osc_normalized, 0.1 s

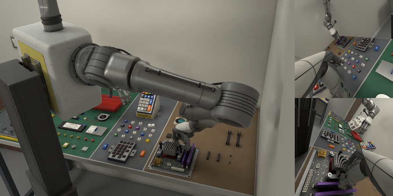R 387 -261 65, -1 1 -100, -2 100 1, 0, tips 18 39 122, 19 63 124, 7 48 68, -11 47 60. L 378 192 133, 0 0 -100, -14 99 0, 104, tips 9 10 133, 25 -112 135, 7 -113 135, -11 -113 131. Base. Camera -307 -903 880, 54 67 -51, 75 -66 -7

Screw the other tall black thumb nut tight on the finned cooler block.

[0.000, 0.000, 0.000, 0.006, 0.002, -0.226, 1.00, 0.000, 0.000, 0.000, 0.000, 0.000, 0.000, 0.000, 0.000, 0.000, 0.000, 0.000, 0.000, 0.000, 0.000, 0.000, 0.000, 0.000, 0.000, -1.00, 0.000, 0.000, 0.000, 0.000, 0.000, 0.000, 0.000, 0.000, 0.000, 0.000, 0.000, 0.000, 0.000, 0.000, 0.000]
